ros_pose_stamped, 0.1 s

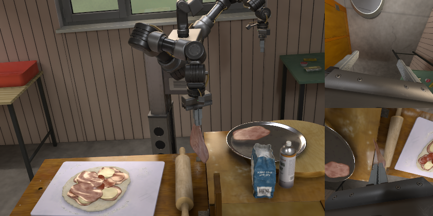R 197 -658 294, 0 1 -100, -84 -54 0, 2. L 478 295 309, 0 0 -100, 0 100 0, 110. Base. Camera 378 -1933 978, -22 88 -43, 98 20 -9
right_pose: {position: {x: 0.1973, y: -0.6584, z: 0.2940}, orientation: {x: -0.877, y: 0.481, z: 0.002, w: 0.002}}
right_gripper: {position: 0.0017}
left_pose: {position: {x: 0.4779, y: 0.2954, z: 0.3085}, orientation: {x: 0.000, y: -1.000, z: 0.000, w: 0.000}}
left_gripper: {position: 0.1100}
base: {forward: 0.0000, left: 0.0000, turn_left: 0.000}

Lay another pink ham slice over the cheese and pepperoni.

right_pose: {position: {x: 0.1238, y: -0.6831, z: 0.2729}, orientation: {x: -0.795, y: 0.605, z: 0.025, w: -0.023}}
right_gripper: {position: 0.0000}
left_pose: {position: {x: 0.4780, y: 0.2963, z: 0.3081}, orientation: {x: 0.000, y: -1.000, z: 0.000, w: 0.000}}
base: {forward: 0.0001, left: 0.0002, turn_left: 0.000}
